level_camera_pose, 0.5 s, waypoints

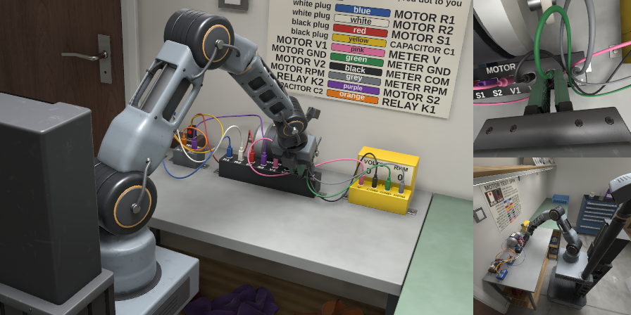R 172 618 1334, 22 85 48, 91 -1 -41, 10. Base. Camera 1492, 1 41 91, 100 -3 0
R543654583522585548591499459010 B500500500

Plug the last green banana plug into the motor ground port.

R543654584522585548591499459026
